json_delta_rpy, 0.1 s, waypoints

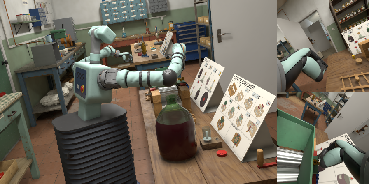R 593 -178 975, -9 15 -99, 82 58 1, 0, tips 25 45 71, 14 44 106, 5 37 67. L 485 313 1029, 31 -40 -86, -92 8 -37, 0, tips 18 -37 67, 15 -39 104, 5 -37 62. Base. Camera -462 -1693 1409, 42 87 -27, 87 -47 -15

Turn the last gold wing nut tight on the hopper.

{"right": {"position": {"x": 0.1, "y": 0.0, "z": 0.0}, "thumb": {"thumb_x": -5.9, "thumb_y": -5.9, "thumb_z": -2.8}, "index": {"index_x": 0.4, "index_y": -3.0, "index_z": -0.7}, "middle": {"middle_x": 0.6, "middle_y": -0.6, "middle_z": -3.6}}, "left": {"position": {"x": -0.7, "y": -0.1, "z": 0.5}, "rotation": {"roll": 0.3, "pitch": 0.1, "yaw": -0.3}, "thumb": {"thumb_x": 0.9, "thumb_y": -0.5, "thumb_z": 0.3}, "index": {"index_x": -0.3, "index_y": -0.7, "index_z": 0.6}, "middle": {"middle_x": 0.0, "middle_y": 0.0, "middle_z": -0.1}}, "base": {"forward": 0.3, "left": -0.3, "turn_left": 0.1}}
